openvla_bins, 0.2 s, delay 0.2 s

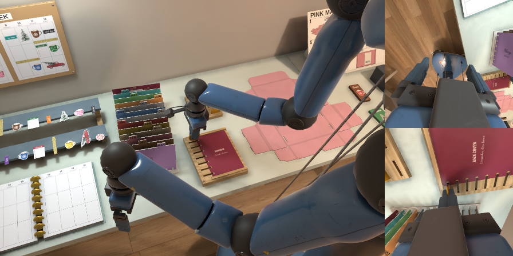R 6 25 1252, -3 64 77, 35 73 -59, 4. L -161 210 891, -3 64 76, 17 -75 64, 94. Base. Camera 1035, 3 -64 -77

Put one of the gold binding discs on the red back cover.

128 128 128 128 128 128 0 128 128 128 128 128 128 255 128 128 128
